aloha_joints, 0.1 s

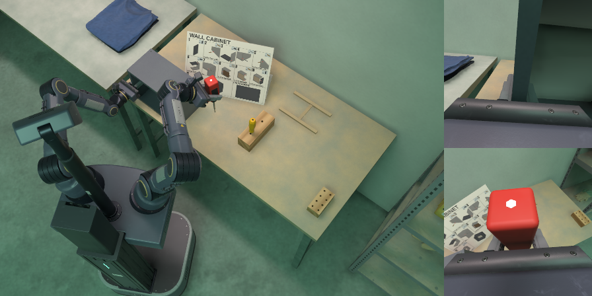R joints -40 -11 -22 113 -75 73 -96, 414 -370 470, 50 -61 -61, -77 -64 1, 42. L joints 15 77 12 86 -45 -60 166, 674 60 119, 86 -51 0, -51 -86 0, 16. Torso joints 572. Base. Camera -528 -621 1924, 44 11 -89, 17 -98 -4
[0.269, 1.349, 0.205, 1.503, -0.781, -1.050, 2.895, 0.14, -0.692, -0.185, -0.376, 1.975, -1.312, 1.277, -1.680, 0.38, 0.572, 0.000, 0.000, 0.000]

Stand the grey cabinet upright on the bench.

[0.281, 1.358, 0.222, 1.493, -0.785, -1.046, 2.879, 0.00, -0.693, -0.184, -0.375, 1.975, -1.312, 1.278, -1.680, 0.29, 0.572, 0.000, 0.000, 0.000]
